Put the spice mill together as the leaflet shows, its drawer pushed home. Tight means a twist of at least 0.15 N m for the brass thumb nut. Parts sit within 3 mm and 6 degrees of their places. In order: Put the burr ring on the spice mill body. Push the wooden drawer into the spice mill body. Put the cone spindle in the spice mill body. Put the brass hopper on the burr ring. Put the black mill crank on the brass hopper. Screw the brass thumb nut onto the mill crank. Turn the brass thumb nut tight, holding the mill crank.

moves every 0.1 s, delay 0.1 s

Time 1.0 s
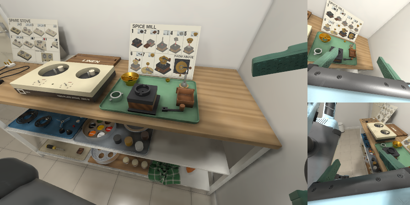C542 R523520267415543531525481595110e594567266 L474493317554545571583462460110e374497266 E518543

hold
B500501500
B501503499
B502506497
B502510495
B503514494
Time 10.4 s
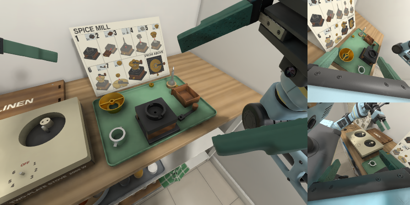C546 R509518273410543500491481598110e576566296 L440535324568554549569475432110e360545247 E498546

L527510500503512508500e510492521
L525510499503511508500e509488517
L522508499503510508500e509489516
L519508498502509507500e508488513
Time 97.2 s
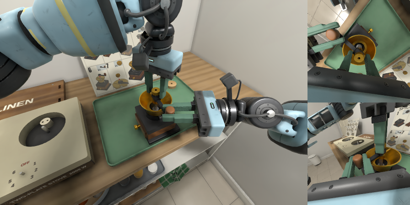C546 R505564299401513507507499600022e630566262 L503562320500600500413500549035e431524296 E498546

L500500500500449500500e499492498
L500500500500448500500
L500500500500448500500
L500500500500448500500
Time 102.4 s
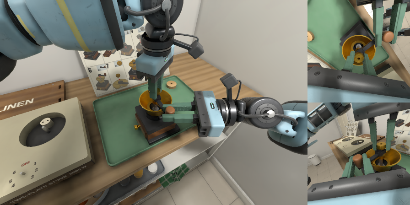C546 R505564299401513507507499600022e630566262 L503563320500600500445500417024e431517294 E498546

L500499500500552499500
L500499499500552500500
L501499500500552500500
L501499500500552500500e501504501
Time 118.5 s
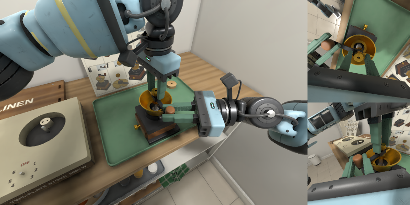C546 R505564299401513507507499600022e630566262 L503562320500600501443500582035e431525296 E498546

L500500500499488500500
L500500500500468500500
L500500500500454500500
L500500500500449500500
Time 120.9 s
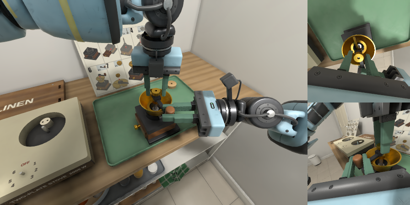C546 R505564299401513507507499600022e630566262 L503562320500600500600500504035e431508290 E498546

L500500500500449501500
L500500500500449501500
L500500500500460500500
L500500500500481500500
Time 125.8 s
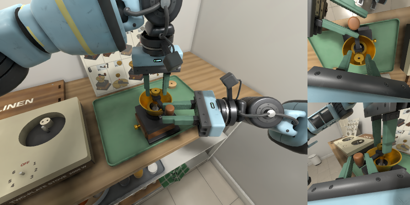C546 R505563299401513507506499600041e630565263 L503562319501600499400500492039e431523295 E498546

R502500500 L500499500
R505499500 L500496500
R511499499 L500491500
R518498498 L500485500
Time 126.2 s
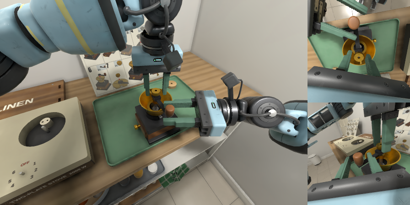C546 R506563299401513507507499600046e630565262 L503561319501600499400501492039e431522295 E498546

R524496496 L500480499e501483495
R527494493 L499476497e500475492
R527493487 L496474493e498476492
R525493480 L492476488
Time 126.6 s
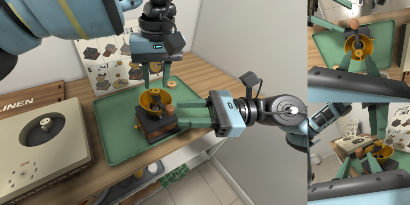C546 R516562297401513507507499600046e636564252 L502553319501600500400501492039e432515293 E498546

R521492476 L489479483e487482491
R516492475 L485483477e482479488
R511493479 L483487473500500501500e478483488
R507496486 L481490471
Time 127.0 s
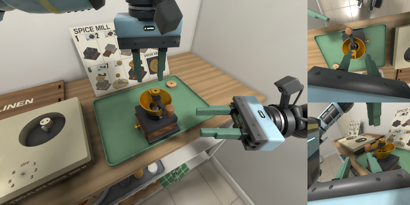C546 R525558288401513507507499600046e643556238 L498543312501600500400501492039e426507289 E498546

R504498493 L482492473
L485493476
L489494481
R500500500 L493496488
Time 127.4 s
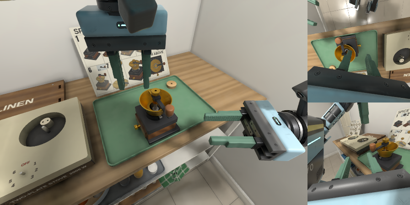C546 R528557284401513507507499600046e645552234 L490540300500600500400500492039e417504285 E498546

L496498494
R500500500500500499500
hold
hold
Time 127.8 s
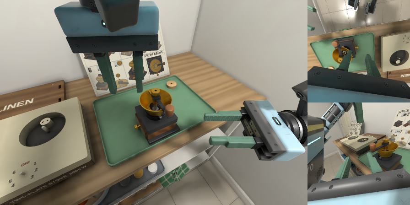C546 R528557284401513507507499600046e645552234 L488539296500600500400500492039e414503284 E498546

hold
hold
hold
hold
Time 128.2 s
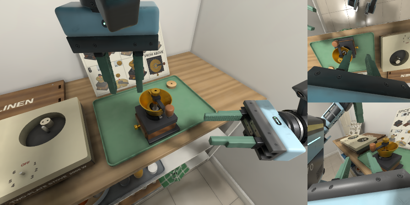C546 R528557284401513507507499600046e645552234 L488539296500600500400500492039e414503284 E498546

hold
hold
hold
hold
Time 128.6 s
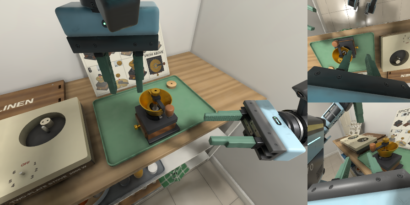C546 R528557284401513507507499600046e645552234 L488539296500600500400500492039e414503284 E498546

done
